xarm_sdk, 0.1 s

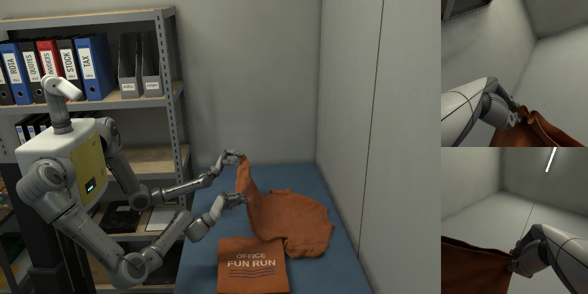R 664 150 285, 90 42 -13, 12 5 99, 0, tips 17 41 135, 25 54 136, 6 53 136, -11 52 132. L 639 570 284, 100 5 5, 7 -71 -70, 0, tips 17 -42 134, 27 -54 136, 7 -52 135, -11 -52 132. Base. Camera 767 -1128 1077, -13 91 -40, 99 11 -7
right.set_servo_cartesian([663.6, 150.3, 285.2, 97.4, -0.1, 115.2])
right.set_gripper_position(0)
right.move_thumb(16.9, 41.2, 135.1)
right.move_index(25.5, 54.4, 135.8)
right.move_middle(6.2, 52.6, 136.4)
right.move_ring(-11.0, 51.7, 131.7)
left.set_servo_cartesian([638.9, 569.9, 284.2, -86.0, -45.4, -89.9])
left.set_gripper_position(0)
left.move_thumb(17.2, -42.5, 134.4)
left.move_index(26.8, -53.6, 135.6)
left.move_middle(6.7, -51.5, 135.2)
left.move_ring(-11.1, -51.6, 131.5)
base.move(0.0, 0.0, 0.0)

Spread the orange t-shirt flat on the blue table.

right.set_servo_cartesian([641.3, 149.1, 263.6, 99.1, 0.1, 115.2])
right.move_thumb(22.7, 84.0, 111.8)
right.move_index(18.3, 29.9, 123.7)
right.move_middle(4.7, 39.3, 128.7)
left.set_servo_cartesian([616.7, 568.9, 263.1, -88.6, -45.2, -87.6])
left.move_thumb(22.8, -82.2, 112.3)
left.move_index(17.7, -29.5, 123.3)
left.move_middle(5.3, -39.9, 128.5)
left.move_ring(-11.1, -52.4, 131.5)
base.move(-0.1, 0.0, 0.0)
